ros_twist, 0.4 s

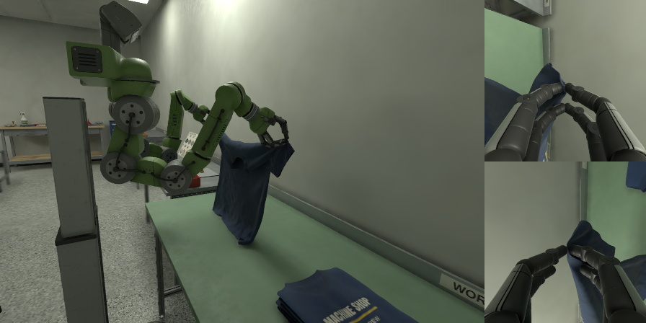R 553 -305 1324, 84 0 -54, -54 2 -84, 0, tips 19 -3 143, 18 13 145, -18 32 146, -18 -24 146. L 553 306 1324, 84 1 -54, 54 2 84, 0, tips 19 5 148, 18 -10 148, -18 -5 147, -18 4 147. Base. Camera -14 -1036 1435, 47 85 -22, 88 -48 3

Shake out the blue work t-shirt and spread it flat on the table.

right_twist: {linear: {x: -0.009, y: -0.001, z: 0.168}, angular: {x: -0.02, y: -0.35, z: 0.02}}
right_gripper: {position: 0.000}
right_thumb: {thumb_x: 0.000, thumb_y: 0.000, thumb_z: 0.000}
right_index: {index_x: 0.000, index_y: 0.000, index_z: 0.000}
right_middle: {middle_x: 0.000, middle_y: 0.000, middle_z: 0.000}
right_ring: {ring_x: 0.000, ring_y: 0.000, ring_z: 0.000}
left_twist: {linear: {x: -0.011, y: 0.000, z: 0.167}, angular: {x: 0.03, y: -0.34, z: -0.04}}
left_gripper: {position: 0.000}
left_thumb: {thumb_x: 0.000, thumb_y: 0.000, thumb_z: 0.000}
left_index: {index_x: 0.000, index_y: 0.000, index_z: 0.000}
left_middle: {middle_x: 0.000, middle_y: 0.000, middle_z: 0.000}
left_ring: {ring_x: 0.000, ring_y: 0.000, ring_z: 0.000}
cmd_vel: {linear: {x: 0.000, y: 0.000}, angular: {z: 0.000}}
